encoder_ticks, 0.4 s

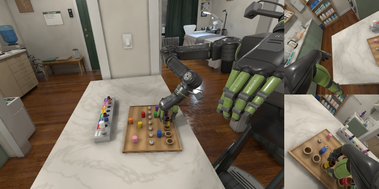R joints 81 50 -98 130 -144 87 -81, 433 -180 61, 5 -1 -100, 97 -24 5, 16, tips 15 30 124, 24 62 126, 7 61 126, -10 40 66, -22 39 60. L joints 113 41 -77 113 82 -97 71, 448 129 335, 0 0 -100, -100 0 0, 96, tips 15 12 123, 21 -106 124, 4 -106 125, -13 -107 122, -28 -104 102. Torso joints 454. Base. Camera 746 290 511, -33 -81 -48, -91 41 -6
2974,2620,928,3532,412,3042,1126,16,15,30,124,24,62,126,7,61,126,-10,40,66,-22,39,60,3336,2514,1168,3339,2980,941,2853,96,15,12,123,21,-106,124,4,-106,125,-13,-107,122,-28,-104,102,454,0,0,2048

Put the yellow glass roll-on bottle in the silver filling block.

2986,2621,939,3538,433,3055,1124,0,17,46,119,23,54,122,6,53,121,-10,40,62,-20,40,55,3336,2515,1168,3339,2980,941,2853,96,15,12,123,21,-106,124,4,-106,125,-13,-107,122,-28,-104,102,454,0,0,2048
